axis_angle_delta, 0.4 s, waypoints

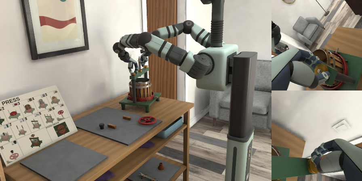R 627 -109 271, -1 0 -100, 90 -44 -1, 0, tips 21 48 95, 19 55 104, 7 61 106, -9 36 47. L 567 113 270, -1 0 -100, 18 98 0, 23, tips 21 -24 103, 21 -60 105, 3 -60 105, -8 -36 47. Base. Camera -401 1368 643, 58 -76 -30, -80 -59 -5

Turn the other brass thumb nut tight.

right position: -0.8 -0.7 0.1; rotation: -0.36 0.22 -0.90 1.2; gripper: 5.5; thumb: -1.1 -4.9 0.9; index: 0.1 1.5 0.1; middle: -0.1 1.0 -0.1; ring: 0.0 -0.2 0.8
left position: -0.4 0.0 0.1; rotation: 0.04 -0.06 -1.00 0.7; gripper: 2.6; thumb: -0.1 0.2 0.0; index: 0.0 -0.2 0.0; middle: 0.0 -0.1 0.0; ring: 0.0 0.0 0.0
base: 0.0 0.0 -0.1
